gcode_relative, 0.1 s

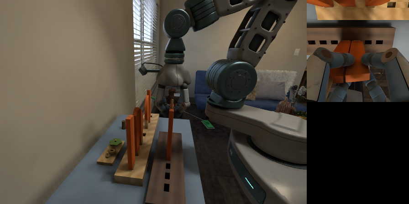R 355 -95 205, -1 -1 -100, -74 -67 2, 25, tips 0 -22 156, 22 0 157, 0 22 157, -22 0 157. Base. Camera 374 371 405, 9 -94 -34, -100 -10 1

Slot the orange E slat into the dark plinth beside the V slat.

G91 G1 X0.0 Y0.0 Z0.0 A0.0 B0.0 C0.0 S45.5
M100 (thumb) 0.0 -3.7 0.5
M100 (index) 3.2 0.0 0.0
M100 (middle) 0.0 3.1 0.0
M100 (ring) -3.5 0.0 0.0
